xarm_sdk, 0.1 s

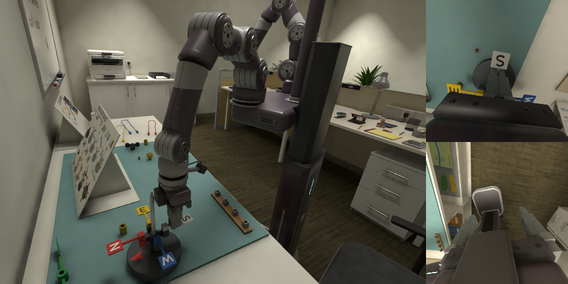R 304 -171 293, 0 0 -100, 0 -100 0, 94. L -17 614 102, 0 -2 -100, -96 29 -1, 4. Base. Camera -360 903 528, 58 -72 -39, -76 -65 6
right.set_servo_cartesian([303.9, -170.7, 293.2, 179.9, 0.0, 0.0])
right.set_gripper_position(850)
left.set_servo_cartesian([-16.9, 613.5, 102.4, -179.7, -1.1, -106.8])
left.set_gripper_position(34)
base.move(0.0, 0.0, 0.0)

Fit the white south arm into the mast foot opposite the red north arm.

right.set_servo_cartesian([304.0, -170.7, 293.1, 179.9, 0.0, 0.0])
left.set_servo_cartesian([-16.7, 613.6, 102.3, -179.6, -1.0, -106.9])
left.set_gripper_position(161)
